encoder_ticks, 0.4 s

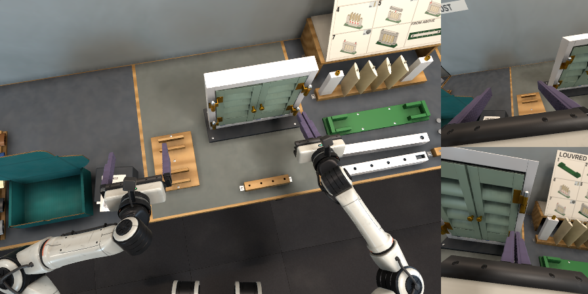R joints 75 49 -64 90 -131 49 35, 728 -260 162, 87 17 -46, 19 -98 0, 3. L joints 101 43 -72 117 -128 100 74, 569 207 273, 82 16 -54, 20 -98 0, 128. Torso joints 173. Camera 335 -12 1081, 30 0 -95, 1 -100 0
2900,2610,1324,3077,553,2610,2441,3,3202,2535,1230,3380,587,3187,2895,128,173

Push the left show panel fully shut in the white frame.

2968,2615,1350,3218,586,2796,2514,77,3202,2535,1230,3379,586,3187,2895,128,173
